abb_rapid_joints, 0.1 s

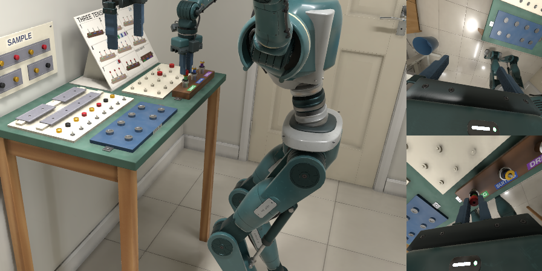R joints 108 31 -111 113 -80 74 -78, 396 -93 949, 0 0 -100, -41 -91 0, 19. L joints 10 130 1 94 130 -98 4, 333 464 1205, 0 0 -100, 0 -100 0, 110. Torso joints 386. Base. Camera -126 1332 1466, 26 -85 -45, -95 -32 5
T_ROB_R: MoveAbsJ [107.6,30.7,-110.8,112.7,-80.2,73.9,-77.6], vmax, fine, tool0;
T_ROB_R: g_MoveTo 19.1;
T_ROB_L: MoveAbsJ [9.5,129.7,0.9,93.8,130.3,-97.7,3.6], vmax, fine, tool0;
T_ROB_L: g_MoveTo 110.0;
Set_torso [385.8];
Set_base [0.0,0.0,0.0];

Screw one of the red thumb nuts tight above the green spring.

T_ROB_R: MoveAbsJ [109.2,30.1,-113.0,112.6,-79.1,72.1,-49.0], vmax, fine, tool0;
T_ROB_R: g_MoveTo 13.0;
T_ROB_L: MoveAbsJ [9.5,129.7,0.9,93.8,130.3,-97.6,3.7], vmax, fine, tool0;
Set_base [0.0,-0.2,0.0];
